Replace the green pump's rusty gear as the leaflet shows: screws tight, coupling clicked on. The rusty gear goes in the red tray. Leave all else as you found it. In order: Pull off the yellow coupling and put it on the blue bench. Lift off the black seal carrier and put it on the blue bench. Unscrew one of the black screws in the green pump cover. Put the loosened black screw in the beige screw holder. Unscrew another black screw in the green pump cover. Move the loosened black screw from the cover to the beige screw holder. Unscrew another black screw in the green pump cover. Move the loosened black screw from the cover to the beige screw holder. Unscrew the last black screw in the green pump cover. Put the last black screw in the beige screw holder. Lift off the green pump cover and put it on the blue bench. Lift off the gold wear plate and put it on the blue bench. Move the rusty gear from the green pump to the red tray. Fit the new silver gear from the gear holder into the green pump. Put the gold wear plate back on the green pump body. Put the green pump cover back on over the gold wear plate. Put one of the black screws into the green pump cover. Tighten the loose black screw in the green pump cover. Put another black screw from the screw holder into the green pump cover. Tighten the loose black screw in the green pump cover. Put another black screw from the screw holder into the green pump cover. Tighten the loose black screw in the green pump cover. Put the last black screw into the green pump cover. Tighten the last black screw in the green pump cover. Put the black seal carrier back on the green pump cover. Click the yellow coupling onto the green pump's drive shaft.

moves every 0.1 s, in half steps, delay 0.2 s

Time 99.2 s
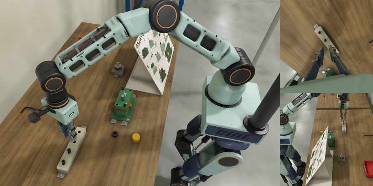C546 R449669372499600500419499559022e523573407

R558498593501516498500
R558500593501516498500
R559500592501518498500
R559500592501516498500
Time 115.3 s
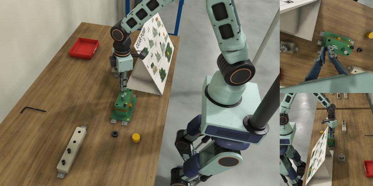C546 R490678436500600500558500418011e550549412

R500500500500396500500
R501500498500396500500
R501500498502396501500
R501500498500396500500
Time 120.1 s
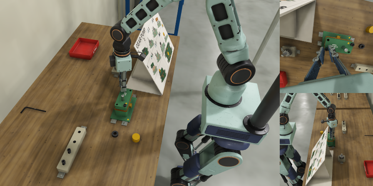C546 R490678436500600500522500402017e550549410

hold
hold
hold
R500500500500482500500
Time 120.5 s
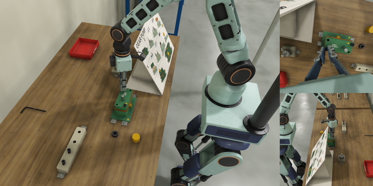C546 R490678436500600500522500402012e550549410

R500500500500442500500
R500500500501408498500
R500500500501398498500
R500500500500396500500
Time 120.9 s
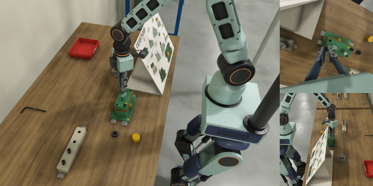C546 R490678436500600500558500419012e550549413

R500500500500394500500
R500500500500396500500
R501500498500394500500
R501498498500394500500
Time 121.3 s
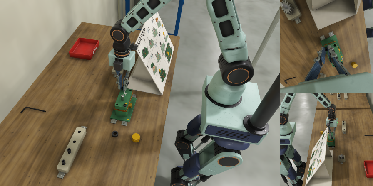C546 R490678436500600500600500495012e551549418

R501498498500394500500
R501498498500396500500
R501498498500396500500
R501498498500394500500
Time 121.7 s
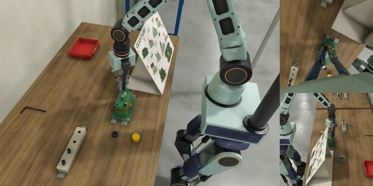C546 R489678436500600500573500569012e553548422

R501498498500396500500
R503498499501394498500
R503498499501396498500
R503498499500396500500e509504528
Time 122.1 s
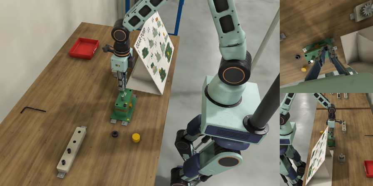C546 R489678436500600500511500599012e554549427

R503498499500396500500
R503498499502410501500
R502498501502452501500
hold
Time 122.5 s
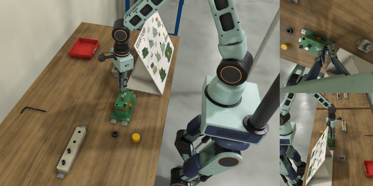C546 R489678436500600500440500580012e555549432

hold
R502498501500500500510
R502498501500500500507
hold
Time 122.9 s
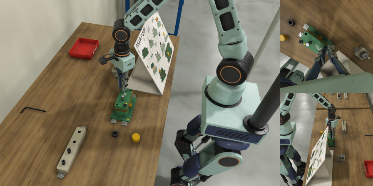C546 R490678436500600500435500576013e555550433

hold
R498502499501504498500
R500500500500536500500
R500500500500578500500
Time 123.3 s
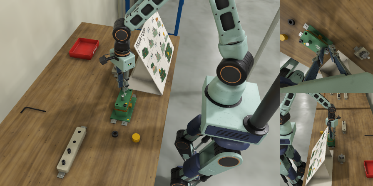C546 R490678436500600500436500577022e555550433

R500500500500602500500
R498500499500606500500
R500500500500606500500
R500500500499606502500
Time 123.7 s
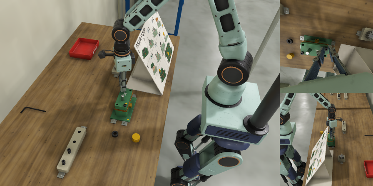C546 R490678436500600500510500599019e554549428

R500500500499604502500
R502500501500604500500
R500500500500604500500
R500500500500604500500
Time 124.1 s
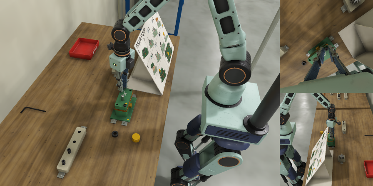C546 R490678436500600500579500562019e553548423

R500500500498604499500
R500502500498604499500
R500502500500606500500e495500485
R500500500502604501500
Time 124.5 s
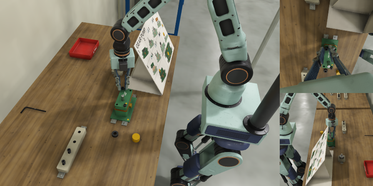C546 R490678436500600500599500486019e551549418

R502500501500604500500
R500500500500606500500
R500500500500606500500
R500500500500602500500
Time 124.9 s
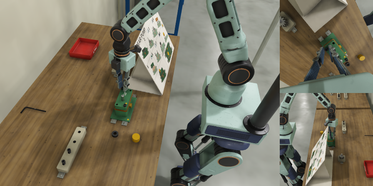C546 R490678436500600500559500419019e550549414

R500500500500568500500
R500500500502526501500
hold
hold
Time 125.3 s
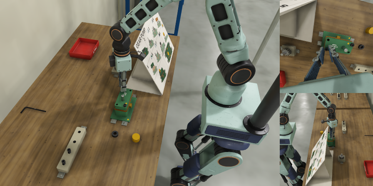C546 R490678436500600500521500402019e550549410

R500500500500500500481
hold
hold
hold
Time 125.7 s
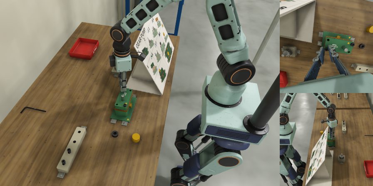C546 R490678436500600500521500402013e550549410

hold
hold
R500500500500496500500
R500500500500462500500
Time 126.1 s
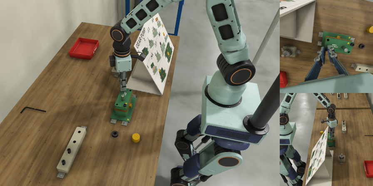C546 R490678436500600500521500402011e550549410

R500500500500422500500
R500500500500400500500
R500500500500394500500
R498500499500396500500
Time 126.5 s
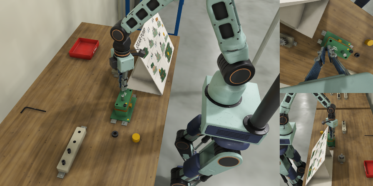C546 R490678436500600500566500425011e551549413

R498500499500396500500
R498500499500394500500
R501500498500394500500
R501500498500394500500
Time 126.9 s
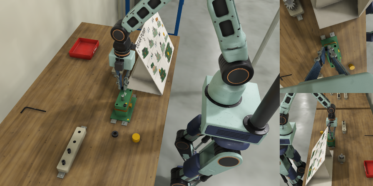C546 R490678436500600500600500505011e552548418

R501500498501394498500
R501498498501394498500
R501498498500394500500
R501498498500394500500
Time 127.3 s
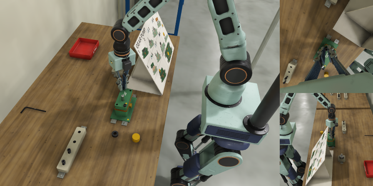C546 R489678436500600500566500575011e553548423

R501498498500394500500
R501498498500396500500e506502529
R501498498501394498500
R501498498501396498500
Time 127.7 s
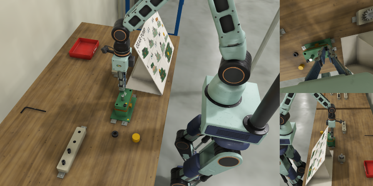C546 R489678436500600500501500600011e554549428

R501498498500400500500
R502498501500432500500
R500498500500474500500
hold
